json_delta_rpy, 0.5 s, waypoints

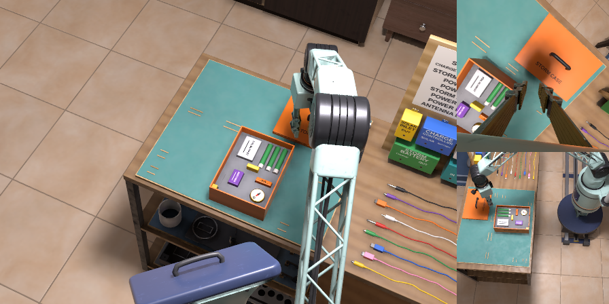R 874 81 929, -1 0 -100, 29 -96 0, 34. Base. Camera -346 174 2612, 54 6 -84, 18 -98 4

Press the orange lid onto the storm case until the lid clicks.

{"arm": {"position": {"x": 50.3, "y": -26.5, "z": -8.3}, "rotation": {"roll": 0.2, "pitch": -0.5, "yaw": 33.4}}, "base": {"forward": 0.0, "left": -0.1, "turn_left": 0.0}}
